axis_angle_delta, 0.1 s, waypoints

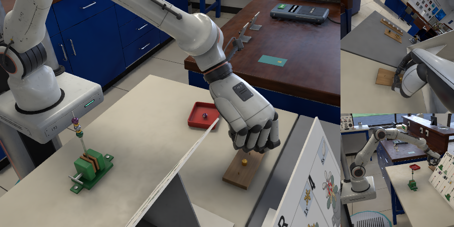R 808 82 38, 4 -1 -100, 97 -25 4, 0, tips 25 52 155, 26 79 157, 9 63 90, -14 59 81, -31 59 73. Camera 992 -451 579, -49 62 -61, 82 57 -8

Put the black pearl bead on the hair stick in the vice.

position: 0.0 0.0 5.2; rotation: -0.41 0.37 -0.83 0.4; gripper: 0.1; thumb: 0.0 0.7 -0.3; index: 0.1 -0.6 -0.3; middle: 0.0 0.1 -0.1; ring: 0.0 0.1 -0.1; little: 0.1 0.0 0.0
